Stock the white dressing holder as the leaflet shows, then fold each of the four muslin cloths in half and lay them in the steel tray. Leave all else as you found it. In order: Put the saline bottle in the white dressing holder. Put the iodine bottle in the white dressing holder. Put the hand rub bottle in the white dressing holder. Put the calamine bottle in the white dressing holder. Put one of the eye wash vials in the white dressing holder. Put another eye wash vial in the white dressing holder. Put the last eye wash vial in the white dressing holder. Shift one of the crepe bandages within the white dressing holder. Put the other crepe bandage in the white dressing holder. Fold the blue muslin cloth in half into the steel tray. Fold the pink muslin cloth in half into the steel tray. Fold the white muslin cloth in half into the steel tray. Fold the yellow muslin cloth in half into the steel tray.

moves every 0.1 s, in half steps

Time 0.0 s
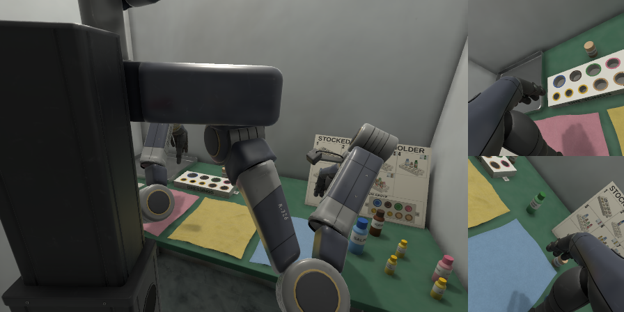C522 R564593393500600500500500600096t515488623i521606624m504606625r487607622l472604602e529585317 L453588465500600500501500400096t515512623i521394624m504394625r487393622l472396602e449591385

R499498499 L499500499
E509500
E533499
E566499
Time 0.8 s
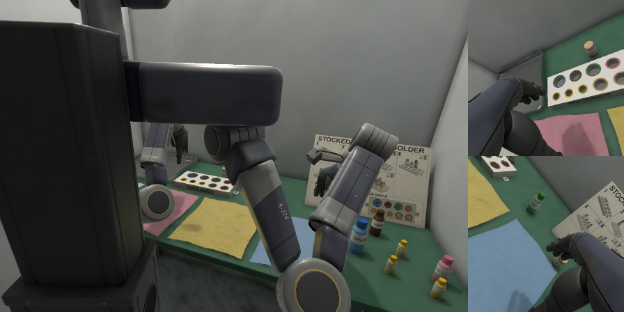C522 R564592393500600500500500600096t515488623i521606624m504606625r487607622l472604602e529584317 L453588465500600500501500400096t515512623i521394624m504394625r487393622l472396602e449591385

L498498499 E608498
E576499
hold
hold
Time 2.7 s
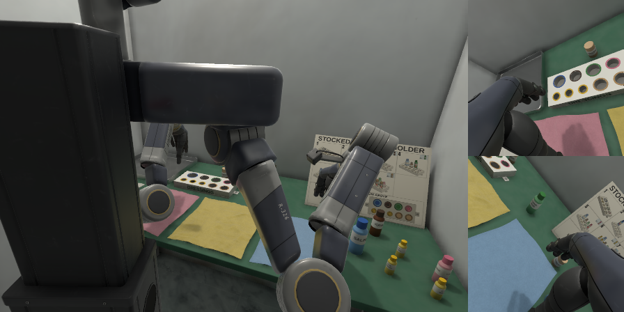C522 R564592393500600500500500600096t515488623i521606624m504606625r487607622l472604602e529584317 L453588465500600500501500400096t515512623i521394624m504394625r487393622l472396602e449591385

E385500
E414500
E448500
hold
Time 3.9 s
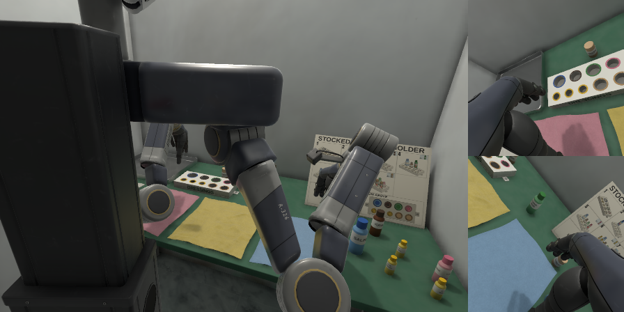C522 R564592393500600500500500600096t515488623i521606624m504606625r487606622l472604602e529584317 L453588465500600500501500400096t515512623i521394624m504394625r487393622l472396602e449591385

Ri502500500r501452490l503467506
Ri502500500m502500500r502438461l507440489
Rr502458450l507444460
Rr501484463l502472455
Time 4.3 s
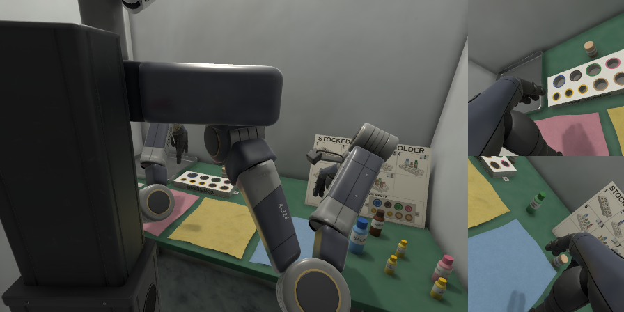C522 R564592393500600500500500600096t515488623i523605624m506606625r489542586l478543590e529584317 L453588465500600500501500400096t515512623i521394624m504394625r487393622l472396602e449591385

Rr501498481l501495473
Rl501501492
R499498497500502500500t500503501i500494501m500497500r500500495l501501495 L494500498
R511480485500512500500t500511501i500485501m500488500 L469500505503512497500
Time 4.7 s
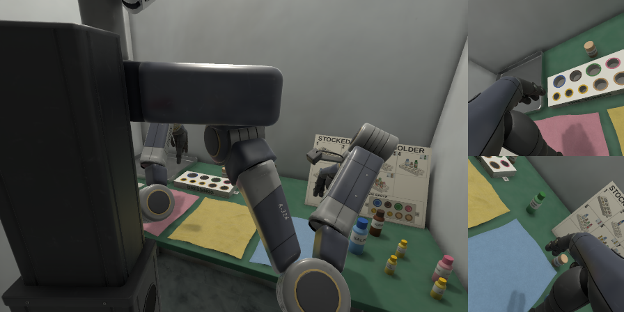C522 R564592393500600500500500600096t515488623i523604625m506606625r490540567l479539562e529584317 L453588465500600500501500400096t515512623i521394624m504394625r487393622l472396602e448591385

R525462470501524498500t500512501i501486501m500488500 L439500512508526496500
R530452466501530498500t500512500i501489500m500488500 L424500515508530496500
R533452465500532500500t500511500i500490500m500488500 L421500516508530496500
R535456465500532500500t500511500i500496500m500489500 L423500517508532496500
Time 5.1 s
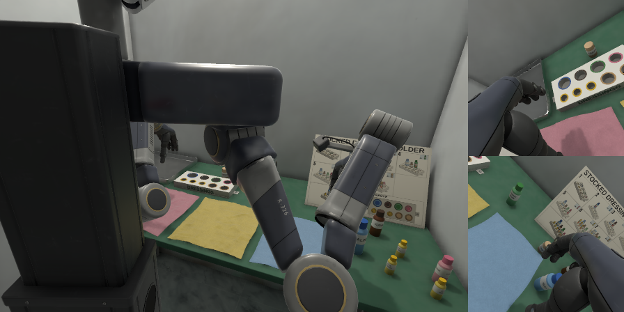C522 R571583386500600500521500598069t515504624i524586626m506589625r490540566l479539560e530579313 L438588468503600505480505402096t515512623i521394624m504394625r487393622l472396602e444594391

R537462466500530500500t500506500i500496500m500495500 L423500517508532496500e480496548
R540472467500530500500t500504500m500497500e511496504 L423500517508530494500e479492552
R546484469500532500500t500506500i500496500m500497500e515510513 L423500517510530495500e474490559
R547492471500532500500t500501500i500499500m500498500e511502506 L423500517509532497500
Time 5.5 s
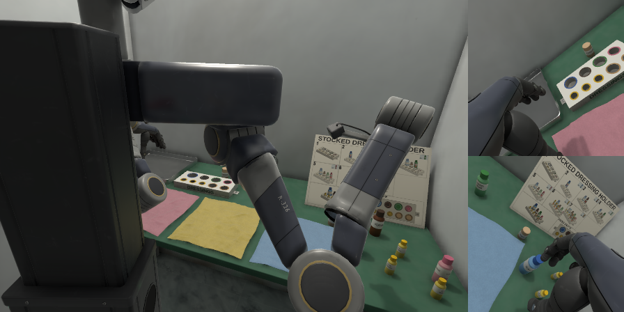C522 R580577379500600500544500590055t515512624i524582626m506583625r490540566l479539560e532577313 L422588472508599510458513410096t515512623i521394624m504394625r487393622l472396602e438593403

R547494471501530498500t500507499i500496499m500496499r500500499e504492499 L425500515508530496500
R537494477499524497500t500498500i500501500m501500500r500501500 L439500512505524497500
R527496482498518499500t500498500i500501500m500501500 L455502508505518497500
R521498486500514500500r500500501 L461498508505514497500
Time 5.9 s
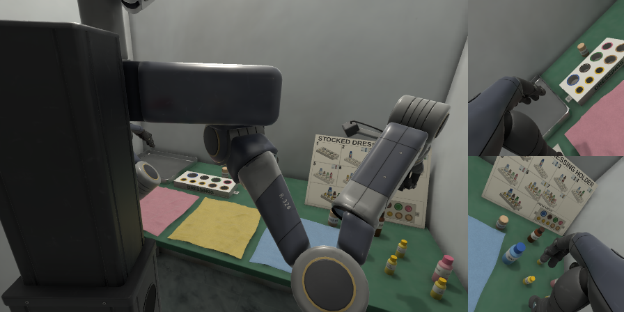C522 R589576374500600500560500580053t515513624i524581625m506581625r490540566l479539559e533575313 L409588475513598513442518421096t515512623i521394624m504394625r487393622l472396602e431590415

R521498486500512500500m500501500 L460492512506512500500e416534519
R524496485500516500500 L459498510504516499500e356570501
R530494480501522498500e508498503 L450510505501522496500e350558495
R535492476501524498500e512502508 L441508508504526495500e374526500
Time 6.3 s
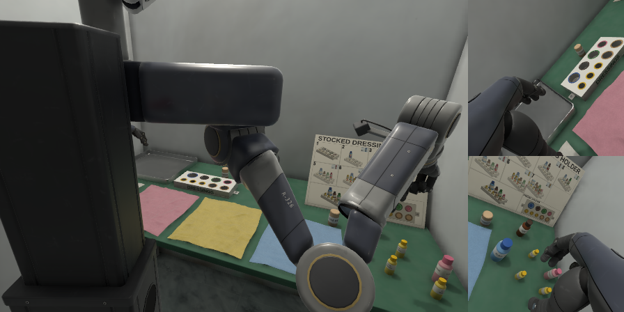C522 R595576371500600500570500572055t515512624i524581625m506582625r490540566l479539559e534574313 L400588478515598514432521430096t515512623i521394624m504394625r487393622l472396602e406599417

R545494473500528500500e517502512 L432504513506528494500e387504505
R547496473500528500500e517500512 L432502513506528494500e401494505
R529498482498518499500e510500508 L455500508505516497500e440494503
L485500501503504499500
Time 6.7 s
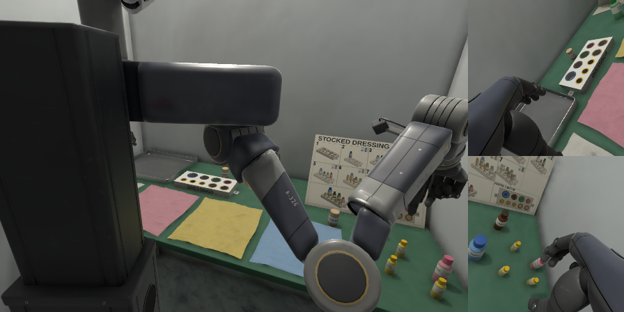C522 R604575367500600500581500558055t515512624i524581625m506582625r490540566l479539559e537574315 L387589481521597514421525444096t515512623i521394624m504394625r487393622l472396602e386598418

hold
R499498497501500498500 L499498497
R497502501
R493514527500494500500
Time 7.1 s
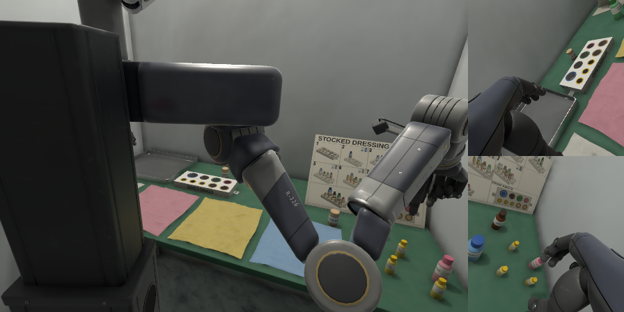C522 R604575367500600500582500558055t515512624i524581625m506582625r490540566l479539559e537574315 L387589481521597515421526444096t515512623i521394624m504394625r487393622l472396602e386598418

R491528554500486500500
R491536566500484500500
R490536568500486500500
R490536568500486500500
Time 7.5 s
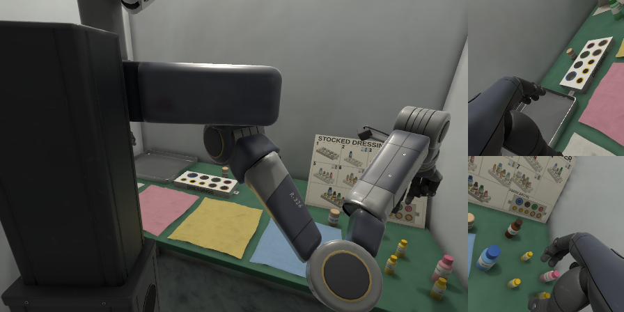C522 R602582380500600499575500566055t515512624i524581625m506582625r490540566l479539559e540577319 L387589481521597515421526444096t515512623i521394624m504394625r487393622l472396602e386598418

R491536566502486501500e513524530
R490538562502484501500
R491542558501486498500
R491546546501490498500
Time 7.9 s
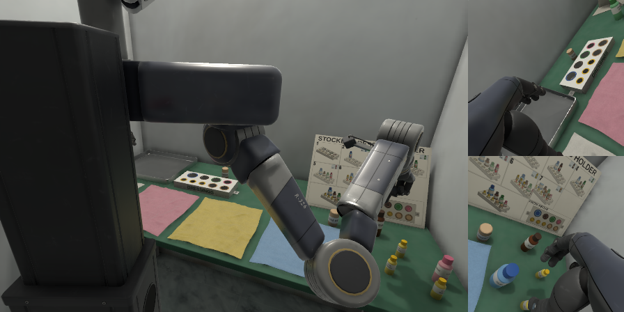C522 R601591395500600500567500574055t515512624i524581625m506582625r490540566l479539559e542582325 L387589481521597515421526444096t515512623i521394624m504394625r487393622l472396602e386598418

R493548534500494500500
R494550523500494500500
R494548517
R497530508
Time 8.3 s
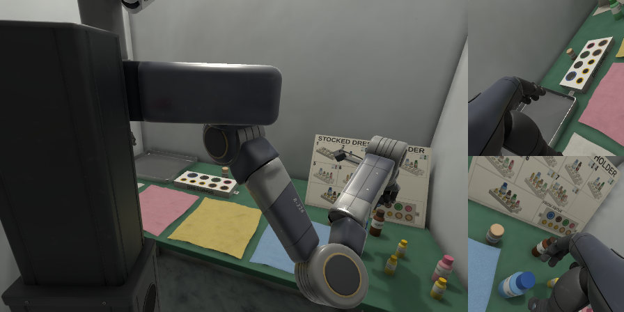C522 R599602401500600499564500577055t515512624i524581625m506582625r490540566l479539559e540587328 L387589481521597515421526444096t515512623i521394624m504394625r487393622l472396602e386598418

hold
hold
hold
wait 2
R497496497
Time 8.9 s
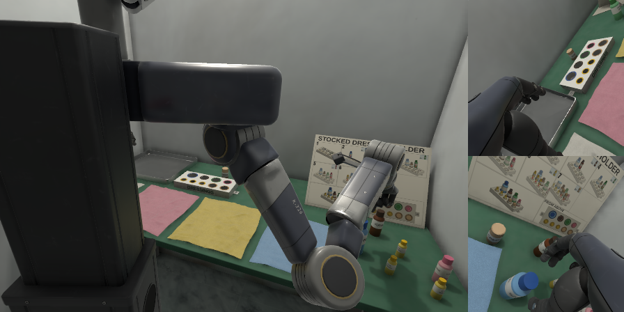C522 R599604402500600500564500577055t515512624i524581625m506582625r490540566l479539559e540588328 L387589481521597515421526444096t515512623i521394624m504394625r487393622l472396602e386598418

hold
hold
hold
R496516499t500505500i500495500m500495500
R496536501
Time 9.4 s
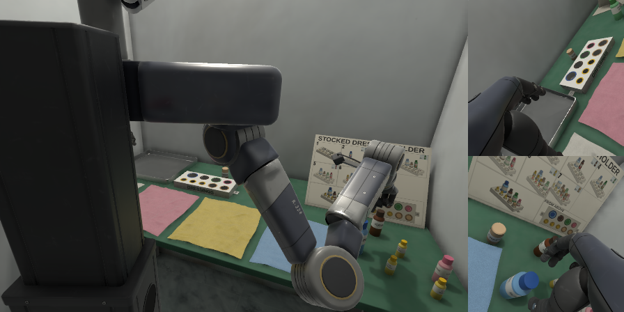C522 R599605401500600499564500577053t515513624i524580625m506581625r490540566l479539559e539589328 L387589481521597515421526444096t515512623i521394624m504394625r487393622l472396602e386598418

R495542503t500501500i500499500m500499500e475528511
R494538500t500508499i500496499m500497499r500500499l500500499e477526511
R496524501t500502500i500499500m500498500r500500499l500499500
Rt500507500i500496500m500496500
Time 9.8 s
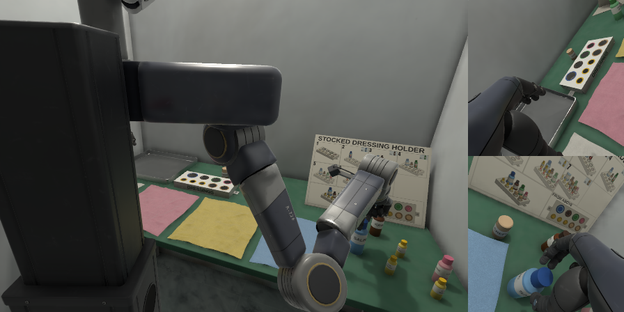C522 R598613402500600500564500577041t515520624i524576625m506576625r490540566l479539559e534593330 L387589481521597515421526444096t515512623i521394624m504394625r487393622l472396602e386598418

R499498497t500498500i500501500m500500501r500500501l500500501
Ri500501500
Rt500503500i500496500m500496500
Rt500504500m500495499
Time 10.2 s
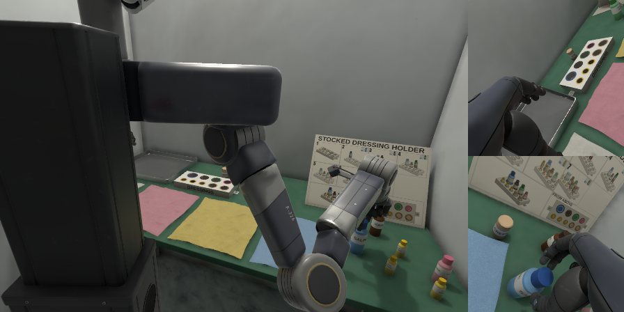C522 R598613402500600500564500577041t515519624i524575625m506575626r490540566l478539560e534593330 L387589481521597515421526444096t515512623i521394624m504394625r487393622l472396602e386598418

Rm500495500
Rt500503500i500495500m500495500
Rt500503500m500496500
Rt500503500i500495500m500495500
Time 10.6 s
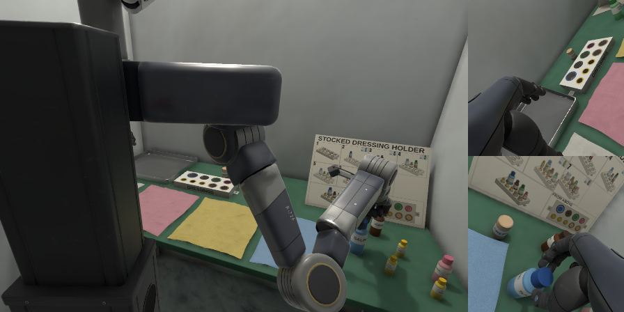C522 R598613402500600500564500577029t515524624i524568625m506568625r490540566l478539560e534593330 L387589481521597515421526444096t515512623i521394624m504394625r487393622l472396602e386598418

Rt500503500i500495500m500495500
Rt500503500i500495500m500495500
Rt500501500i500495500m500498500
Rt500504499i499499499m500498499r500500499l501500499
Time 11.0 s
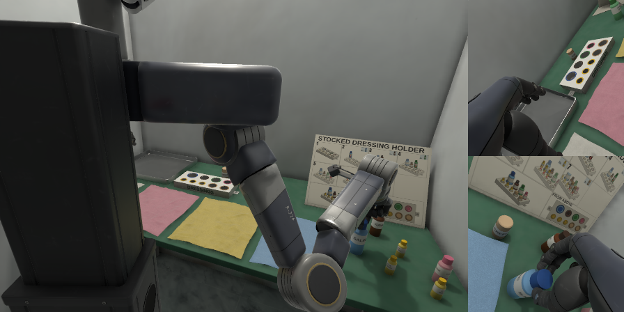C522 R598613402500600500564500577024t515525624i524564626m506564626r490540566l478539560e534593330 L387589481521597515421526444096t515512623i521394624m504394625r487393622l472396602e386598418

Rt501512497i499496498m500495498r500500497l501500497
Rt501518495i499494498m500493497
Rt501513497i499494499m500494498r500500497l501500497
Rt501513497i499493498m499493497r500500497l501500497
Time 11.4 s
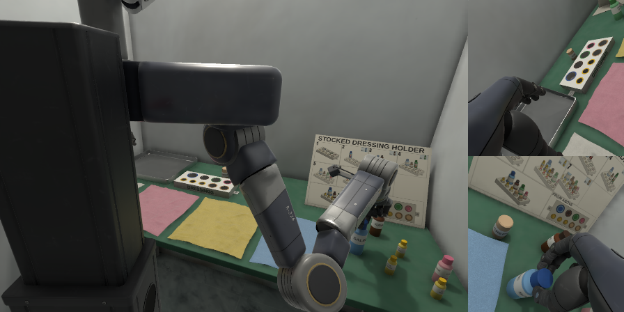C522 R598613402500600500564500577021t516528624i524564625m507564625r490540563l479539557e534593330 L387589481521597515421526444096t515512623i521394624m504394625r487393622l472396602e386598418

Rr500500497
Rt501514497r500500497l500500498
Rr500500497l500500498
hold
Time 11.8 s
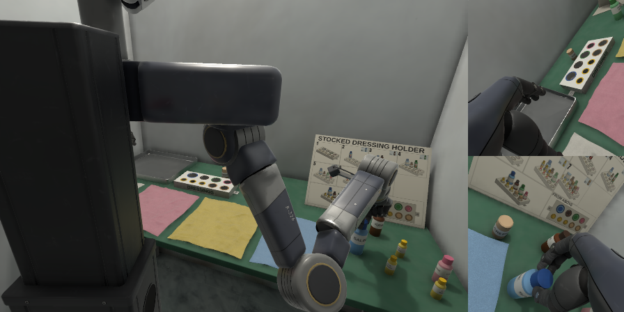C522 R598613402500600500564500577021t516527624i524564625m506564625r490540560l479539554e534593330 L387589481521597515421526444096t515512623i521394624m504394625r487393622l472396602e386598418

R499490497r500501498l500501498e500492500 L499490497e500492500
R499474497e500476500 L499474497e500476500
R499458497e500462500 L499460497e499462502
R498446499r500501499l500501499e504454499 L499450497e499454504
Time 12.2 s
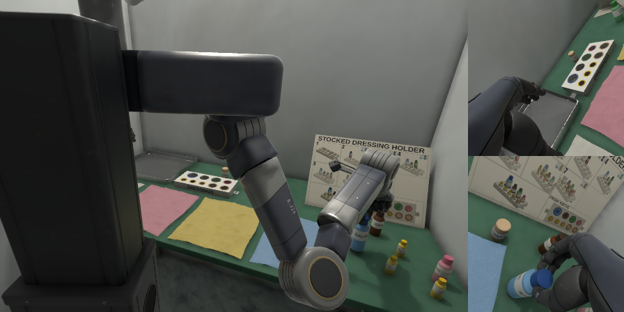C522 R598608402500600499564500577021t516527624i524564625m506564625r490540558l479540552e534589330 L387583481521597515421526444096t515512623i521394624m504394625r487393622l472396602e386593419

R498446499t501516495i499492498m500492497e504452499 L499450497e499454504
R499452497t501518495i499491498m500491497l500501499e503454499 L498454499e499456502
R499458497t501519494i498491497r499501499e500458500 L498458499e499458502
R499458497e500460500 L499460497e500460500
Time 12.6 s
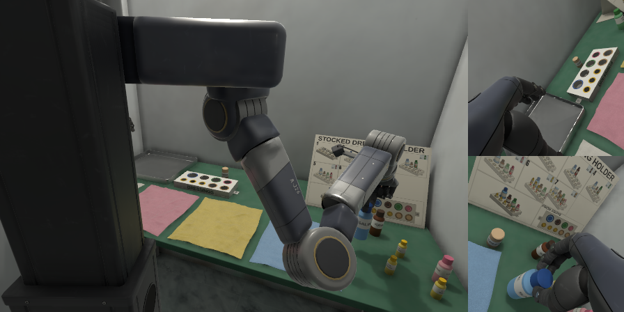C522 R598597402500600499564500577021t515528624i524564625m506564625r490541557l478541551e535579330 L387573481521597515421526444096t515512623i521394624m504394625r487393622l472396602e386583419

R498466499r500501499e495464503 L499468497e501464496
R498480499r500502499e493476502 L499482497e502476494
hold
hold
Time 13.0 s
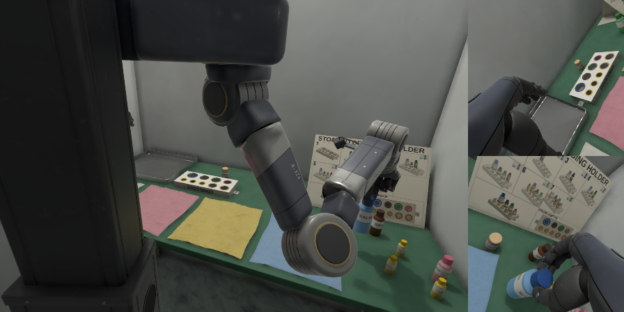C522 R598593402500600500564500577021t515528624i523564625m506564625r490543556l478542551e534573330 L387569481521597515421526444096t515512623i521394624m504394625r487393622l472396602e386578418

R499498497
hold
R497496497 L497498497
R475496506500496500500
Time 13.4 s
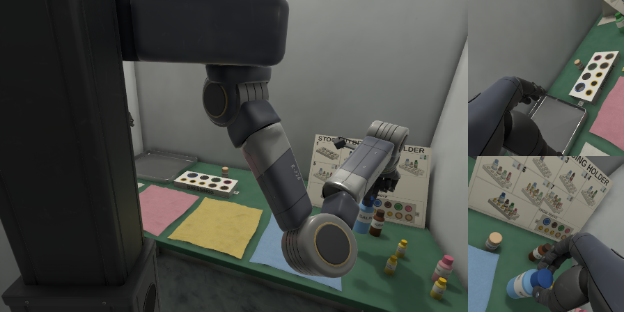C522 R598593402500600499564500577021t515528624i523564625m506564625r490543556l478542551e534573330 L387569481521597515421526444096t515512623i521394624m504394625r487393622l472396602e386578418

R444496517500494500500
R425496522500494500500
R421496522502494501500
R420498524502494501500
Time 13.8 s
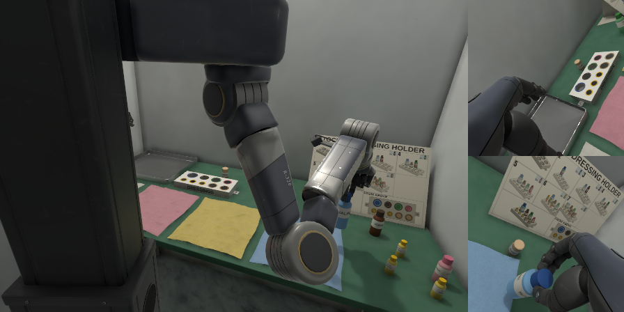C522 R582593407500600500560500580021t515528624i523564625m506564625r490543556l478542551e528577330 L387569481521597515421526444096t515512623i521394624m504394625r487393622l472396602e386578418

R422498525500492500500e468524515
R424498525500492500500
R424498527500492500500
R425498528499490502500
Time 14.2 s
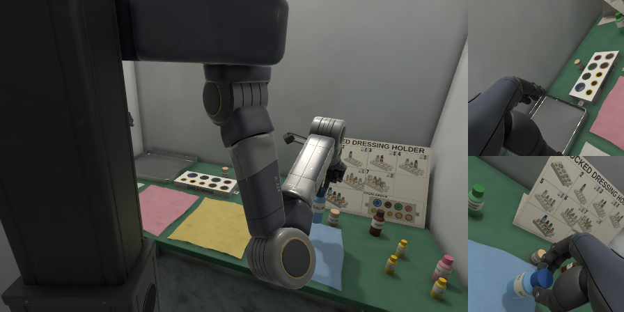C522 R565593414501600500555500583021t515528624i523564625m506564625r490543556l478542551e521582333 L387569481521597515421526444096t515512623i521394624m504394625r487393622l472396602e386578418

R427498531499488502500
R427500531500488500500
R426500532500488500500
R426498532500488500500
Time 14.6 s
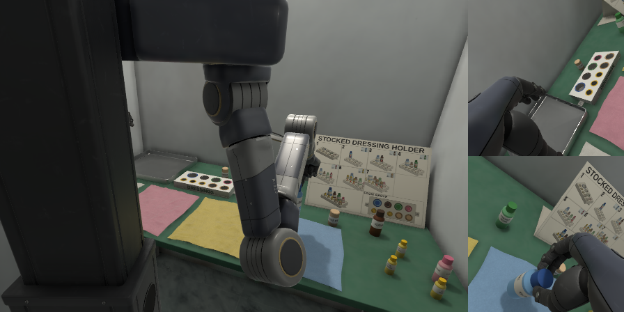C522 R549593421501600500547500588021t515528624i523564625m506564625r490543556l478542551e518585336 L387569481521597515421526444096t515512623i521394624m504394625r487393622l472396602e386578418

R426500532502488501500
R427500531501488503500
R427500531499488502500
R426500532500488500500
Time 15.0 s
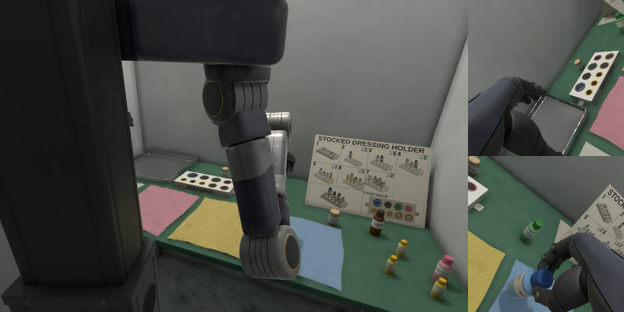C522 R533593429500600500539500592021t515528624i523564625m506564625r490543556l478542551e518587341 L387569481521597515421526444096t515512623i521394624m504394625r487393622l472396602e386578418

R428500533500490500500
R430498534500488500500
R429498536502486501500
R430500540502486501500e473524563
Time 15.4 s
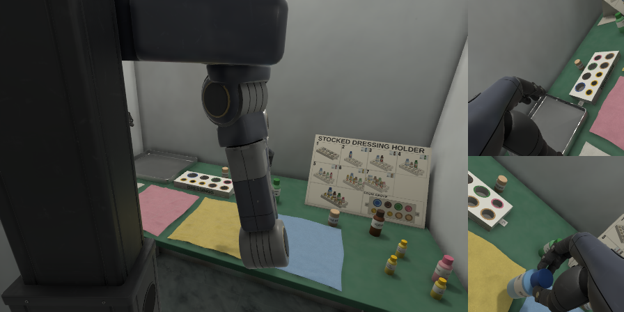C522 R517593437501600500530500595021t515528624i523564625m506564625r490543556l478542551e517591351 L387569481521597515421526444096t515512623i521394624m504394625r487393622l472396602e386578418

R433498543500488500500t500518495m500490496e450526570
R433498543500488500500e423522567
R433498543500486500500
R434498541500486500500
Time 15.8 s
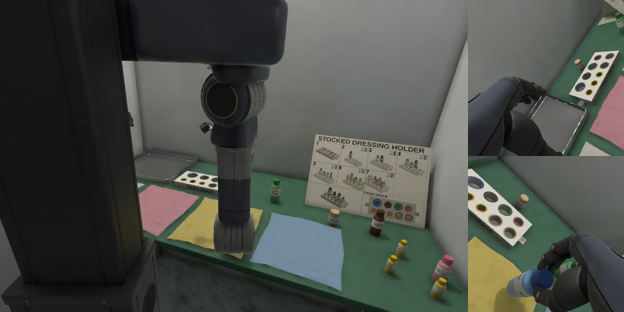C522 R503593447500600500521500598021t514528624i523564625m506564625r490543556l478542551e502596365 L387569481521597515421526444096t515512623i521394624m504394625r487393622l472396602e386578418

R434498541502486501500
R435498544502486501500
R437498544500486500500e418486538
R441500550500488500500e424482540
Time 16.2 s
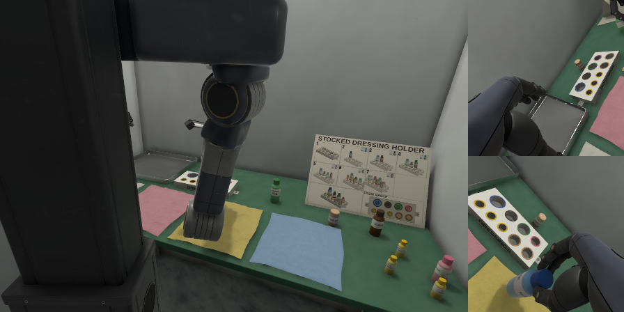C522 R488593457500600500510500599021t514528624i523564625m506564625r490543556l478542551e483594374 L387569481521597515421526444096t515512623i521394624m504394625r487393622l472396602e386578418

R446500556502490501500e434480541
R453498560502494501500e441476544
R458498564
R461498567502498501500
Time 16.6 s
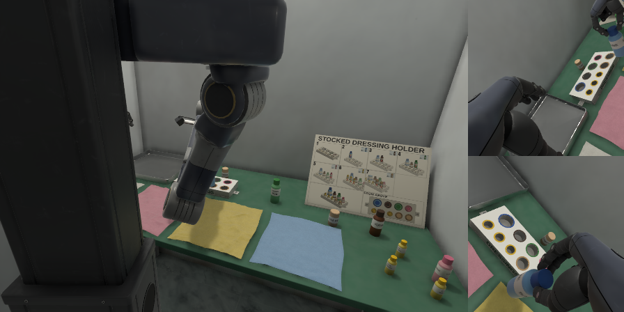C522 R477594472500600500506500600021t514528624i523564625m506564625r490543556l478542551e470589383 L387569481521597515421526444096t515512623i521394624m504394625r487393622l472396602e386578418

R461498567502496501500
R462498565t502519494i499492498
R460500565502496501500
R460500565
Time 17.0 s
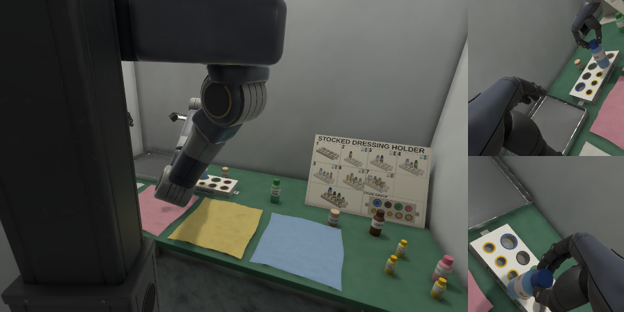C522 R468594487500600500503500600021t515528624i523564625m506564625r490543556l478542551e463583393 L387569481521597515421526444096t515512623i521394624m504394625r487393622l472396602e386578418

R461498567502498501500
R461498567502496501500e476460547
R462500565
R462502565502498501500
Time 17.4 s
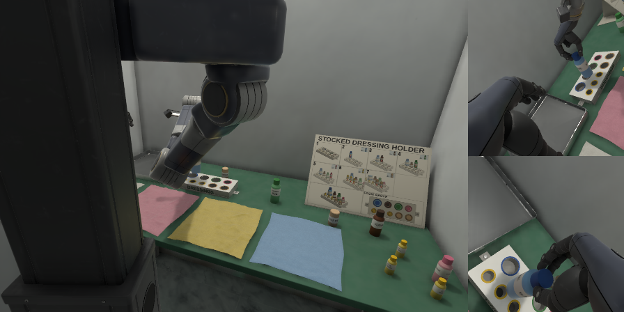C522 R459594502500600500501500600021t515528624i524564625m506564625r490543556l478542551e458574404 L387569481521597515421526444096t515512623i521394624m504394625r487393622l472396602e386578418

R462506563500496500500
R470518553
R479530539
R489526522
